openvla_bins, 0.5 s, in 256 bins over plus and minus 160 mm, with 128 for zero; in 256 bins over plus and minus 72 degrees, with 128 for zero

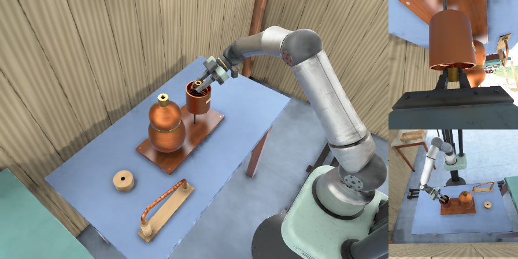R 13 -172 1081, -75 63 20, 44 70 -56, 23. Camera 1672, 1 -63 -78

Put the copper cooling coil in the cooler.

128 127 127 128 127 129 97
